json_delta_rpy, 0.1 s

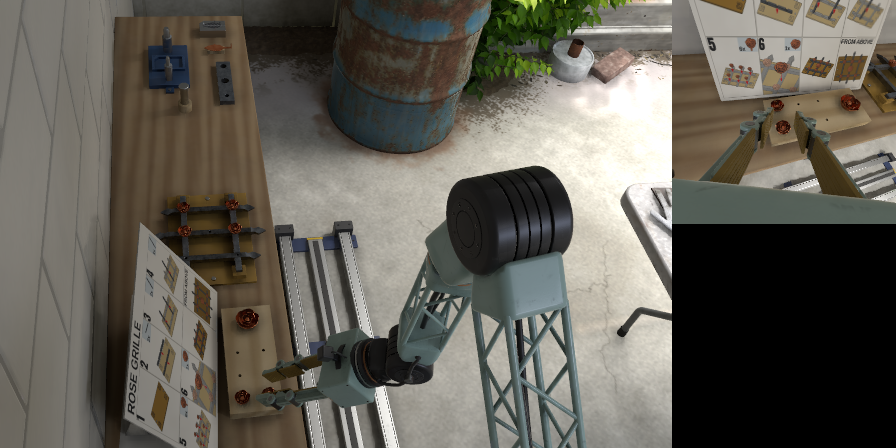R 642 308 817, 25 66 -71, 94 -35 0, 43. Base. Camera -32 452 2185, 61 -20 -77, -17 -98 11

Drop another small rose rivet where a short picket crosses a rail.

{"arm": {"position": {"x": 0.1, "y": -0.8, "z": -7.0}}}
